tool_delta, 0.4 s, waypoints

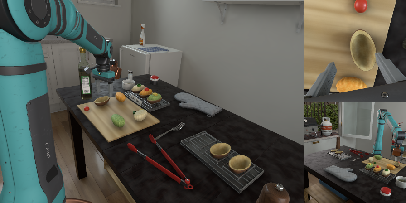R -224 389 872, 1 100 0, -86 1 50, 75. Camera 474, 3 44 90, 100 -8 0

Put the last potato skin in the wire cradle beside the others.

R499519508499500499500
